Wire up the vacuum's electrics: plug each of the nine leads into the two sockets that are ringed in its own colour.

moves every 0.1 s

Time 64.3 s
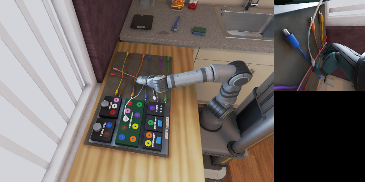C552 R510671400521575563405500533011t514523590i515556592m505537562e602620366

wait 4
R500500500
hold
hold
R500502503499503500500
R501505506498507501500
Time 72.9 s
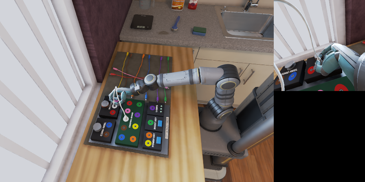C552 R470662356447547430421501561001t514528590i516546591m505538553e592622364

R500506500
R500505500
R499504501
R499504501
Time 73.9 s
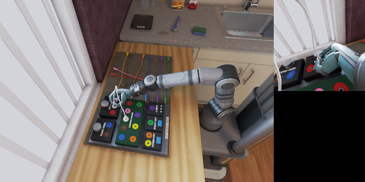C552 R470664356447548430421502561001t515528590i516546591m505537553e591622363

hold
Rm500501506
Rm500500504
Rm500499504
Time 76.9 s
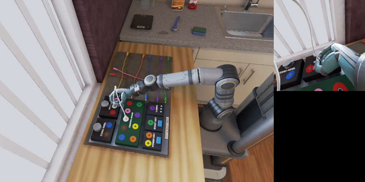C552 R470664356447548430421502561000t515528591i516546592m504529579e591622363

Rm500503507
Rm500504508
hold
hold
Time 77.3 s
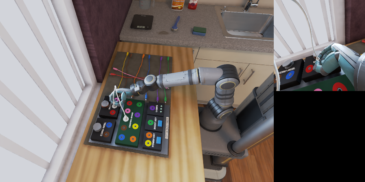C552 R470664357447548430421502561000t515528591i516546593m504529581e591622364

hold
hold
R499504497
R499505497
R499506497
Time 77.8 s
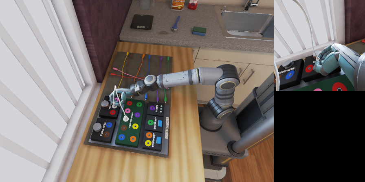C552 R470664357447548430421501561000t515528591i516546593m504530582e591622364

R499507496
R500508496
R499509496
R499509496
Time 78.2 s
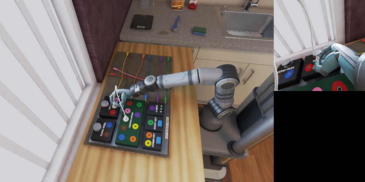C552 R470665357447548430421501561000t516528591i516547593m504530583e591622363

R499509496
R499508496
R499509496
R499510496
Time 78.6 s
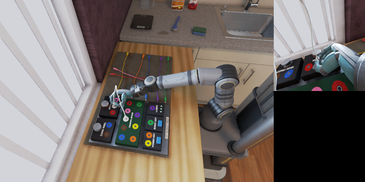C552 R470666357446548430421501562000t516528591i516547593m504530583e591623363

R499511496
R499511496
hold
hold
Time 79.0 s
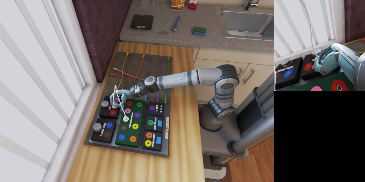C552 R470666356446548430421501561000t517528590i516547593m504531583e591623363

hold
hold
hold
hold
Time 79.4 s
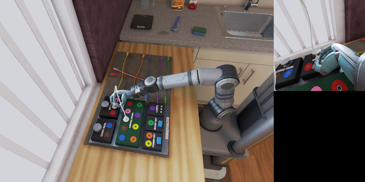C552 R471666356446548430421501561000t517528590i516547593m504531583e591623363

hold
hold
hold
hold
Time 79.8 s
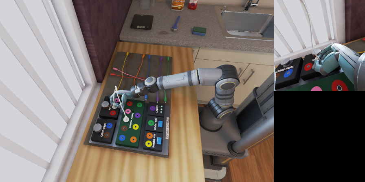C552 R471666356447548430421501561000t517528590i516547593m504530583e591623363

hold
hold
hold
R498505501t498508497i501492495m500501504
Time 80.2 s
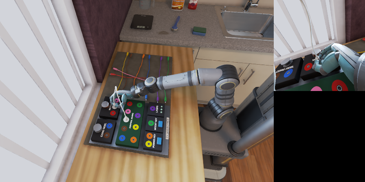C552 R471666356447548430421501561000t518528590i516547593m504530583e591623363

R499501503t500501499i500498499m500500501
R499500504t500499500i500501500m500501500
Rt500499500i500502500m500501499
R501497505t499499500i500503500
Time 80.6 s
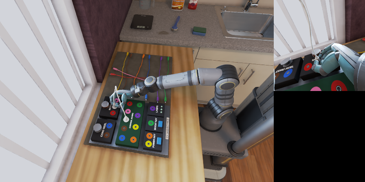C552 R471666356447548430421502561001t518526591i516548593m504531582e591623364

R503494507t499498500i500503500
R506490511t498494500i499508499m500501490
R508488512t497494500m501502488
R508489512t498497499i499505499m501504485
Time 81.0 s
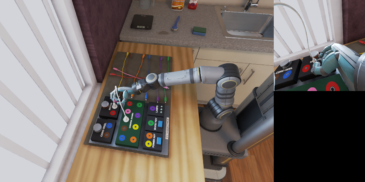C552 R473663359447548430421502561011t516520591i515555592m505532572e593622365

R507491510t498502500
R504494506m500503493
R502497503m500502496
hold
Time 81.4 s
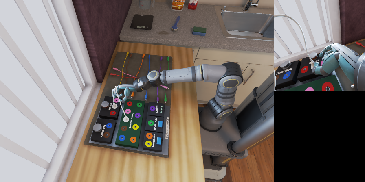C552 R474661361447548430421502561011t514523591i515556592m505536563e595621365

hold
hold
R506494509502497499500
R513487519505494498500
R522477533508490497500
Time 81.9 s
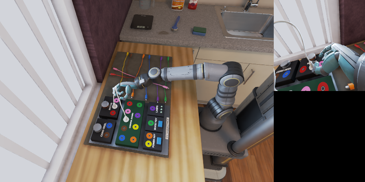C552 R477659364450551430419501558011t514523591i515556592m505536563e596621366

R528472541511487496500
R532472547512484495500
R533480546513483494500
R530496540514482494500
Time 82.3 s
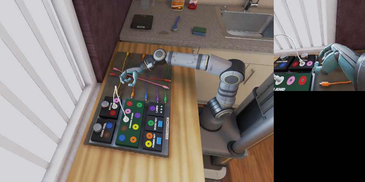C552 R486652377463561430411498545011t514523591i515556592m505536563e599620369

R525515530514482494500
R516536518513483494500
R509550508512484495500
R503551502510487496500
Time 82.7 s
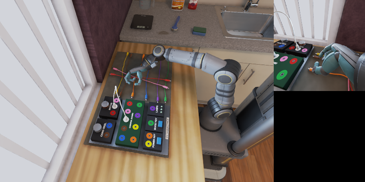C552 R493661385481573435404499527011t514523591i515556592m505536563e595621370

R501542499507491497500
R500526498504495498500
hold
hold
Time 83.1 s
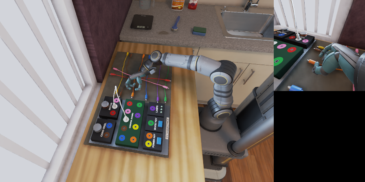C552 R494672384488578438402500519011t514523591i515556592m505536563e591623370

R499501500
hold
hold
R499502498500499500500
R499505494
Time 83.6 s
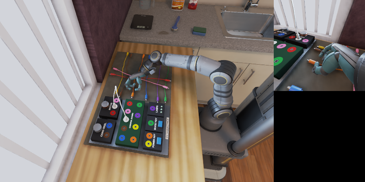C552 R494672384488578438402500519011t514523591i515556592m505536563e590623370

R498510491
R498512490500499500500
R499512492
R499511495
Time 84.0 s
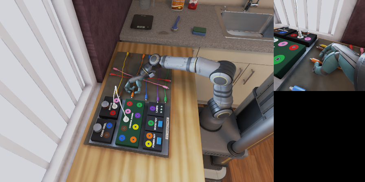C552 R493675381489578438402500518011t514523591i515556592m505536563e590623370

R500509498
R500507500
hold
hold
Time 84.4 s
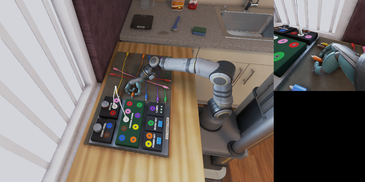C552 R493678381489578438402500517011t515523591i515556592m505536563e590623369

Ri500499500
Rm500501499
Rt499500500
hold
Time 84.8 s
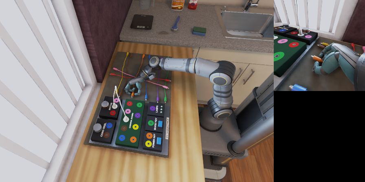C552 R493678381489578438402500517011t515523591i515556592m505537562e590623369

Ri499499500
Rm500500501
hold
hold
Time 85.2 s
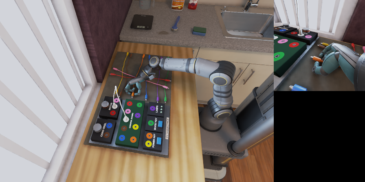C552 R493678381489578438402500517011t515523591i514556591m505537562e590623369

hold
hold
hold
R499501500
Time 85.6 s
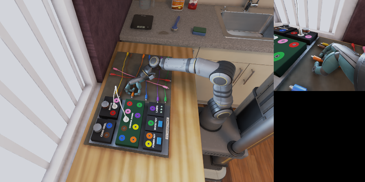C552 R493678381489578438402500517011t515523591i514556591m505537562e590623369

R499500500
hold
Rt499500499m500499500
hold
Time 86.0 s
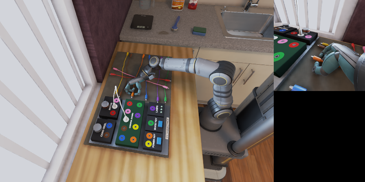C552 R493678381489578438402500517011t514523590i514555592m505537562e590623369

hold
hold
Rt500500501
Rt501504501i501495500m500501500
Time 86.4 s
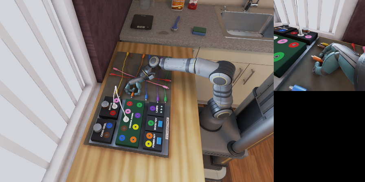C552 R493678381489578438402500517010t514523590i514555592m505536562e590623369

hold
Rt501504500i501495500
Rt500503500i500495500
Ri500495500
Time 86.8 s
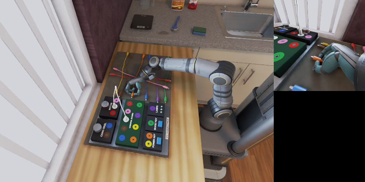C552 R493678380489578438402500517004t515527591i515550592m505537562e590623369

Rt499500500i500499500
Rt500502498i501496498
Rt501508496i502491495m500500497
Rt501512494i502488493
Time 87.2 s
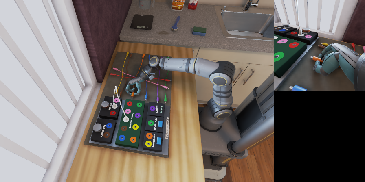C552 R493678380489578438402500517002t515527590i516548591m505537562e590623369

Rt501508497i501492496
R500498501t501506498i500494497m500500497
R500495501
R500490501m500500497
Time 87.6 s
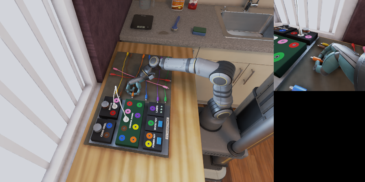C552 R493677381489578438402500517002t514528590i516547591m505537558e590623369

R500485500
R500484500
R500486500m500500498
R500490501
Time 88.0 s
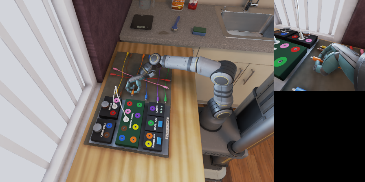C552 R493673380489578438402500517002t515528590i516547591m505537556e591622369

hold
Rm500501498
hold
R500500500
hold
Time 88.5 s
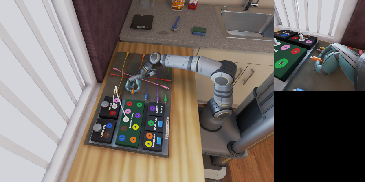C552 R493671381489578438402500517002t515528590i516547591m505538553e591622370

R500498500501499500500
R500491498504499500500
R500481496509498500500
R501469494515498501500
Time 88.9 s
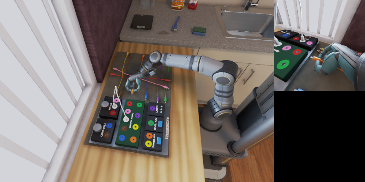C552 R493669380490580441401500516002t515528590i516547591m505538553e592622369

R501459492519497501500
R501454490522496501500
R501453488523496501500
R502456484524496501500
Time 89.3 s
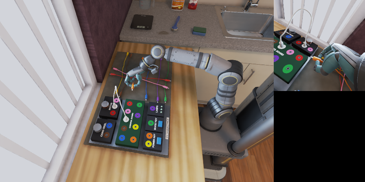C552 R494656378491592461401496512002t515528590i516547591m505538553e597621368

R503461480524496501500
R504468475524496501500
R505476470524496500500
R506483465524496500500
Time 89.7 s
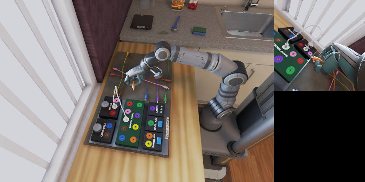C552 R495644369492599490400493505002t515528590i516547591m505538553e600620367

R506488461524496501500
R506493459524496501500
R505497458524496501500
R503501457524495501500
